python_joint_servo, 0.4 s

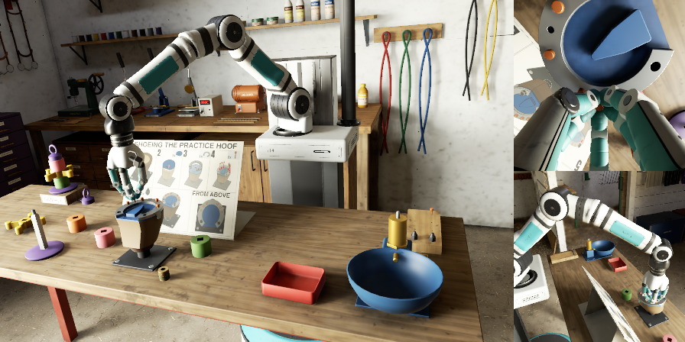R joints 32 37 82 0 61 55, 584 -327 173, 0 0 -100, 6 -100 0, 4, tips 0 -10 147, 10 -3 148, 6 8 148, -6 8 146, -10 -3 147. Torso joints 681. Base. Camera 1463 436 596, -87 -37 -33, -36 93 -9
arm.servo_j([0.559, 0.645, 1.429, 0.003, 1.068, 0.953])
arm.gripper.move(0.004)
arm.move_thumb(0.000, -0.010, 0.147)
arm.move_index(0.010, -0.003, 0.148)
arm.move_middle(0.006, 0.008, 0.148)
arm.move_ring(-0.006, 0.008, 0.146)
arm.move_little(-0.010, -0.003, 0.147)
torso.move(0.681)
base.move(0.000, 0.000, 0.000)

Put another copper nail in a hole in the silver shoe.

arm.servo_j([0.560, 0.652, 1.431, 0.003, 1.058, 0.953])
arm.gripper.move(0.000)
arm.move_thumb(0.000, 0.001, 0.141)
arm.move_index(0.001, -0.001, 0.143)
arm.move_middle(-0.004, -0.003, 0.139)
arm.move_ring(-0.001, -0.001, 0.140)
arm.move_little(0.003, 0.001, 0.139)
